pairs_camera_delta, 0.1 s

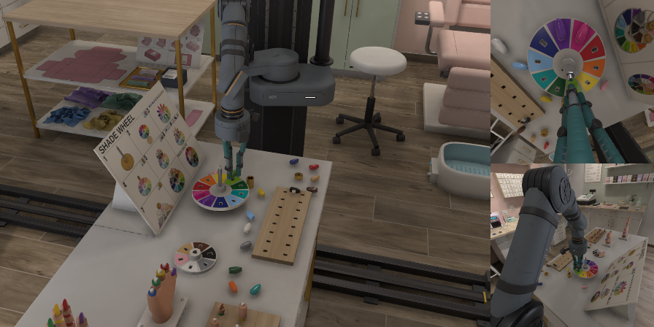R -38 26 1565, -1 83 56, -100 -3 3, 18. Base. Camera 985, 1 -82 -57

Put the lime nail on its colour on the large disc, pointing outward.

position x=-3 y=+2 z=+4 rotation rx=+0.3 ry=+0.6 rz=+0.8 grip=-18 | base forward=+0 left=+0 turn_left=+0.0
